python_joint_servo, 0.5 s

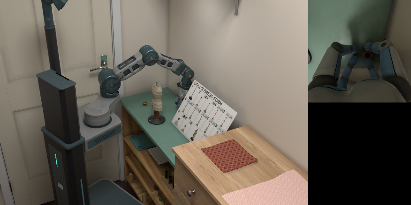R joints -24 50 55 73 0 52 40, 646 -141 22, 0 0 -100, 42 -91 0, 33, tips 0 -21 157, 31 0 158, 0 31 158, -22 0 157. Torso joints 560. Base. Camera -1000 -1467 1300, 62 60 -50, 70 -71 0
arm.servo_j([-0.422, 0.871, 0.959, 1.280, 0.000, 0.903, 0.691])
arm.gripper.move(0.033)
arm.move_thumb(0.000, -0.021, 0.157)
arm.move_index(0.031, 0.000, 0.158)
arm.move_middle(0.000, 0.031, 0.158)
arm.move_ring(-0.022, 0.000, 0.157)
torso.move(0.560)
base.move(0.000, 0.000, 0.000)

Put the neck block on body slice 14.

arm.servo_j([-0.453, 0.881, 0.799, 1.327, 0.000, 1.017, 0.711])
arm.gripper.move(0.014)
arm.move_thumb(0.000, -0.019, 0.154)
arm.move_index(0.015, 0.000, 0.152)
arm.move_middle(0.000, 0.015, 0.152)
arm.move_ring(-0.015, 0.000, 0.153)
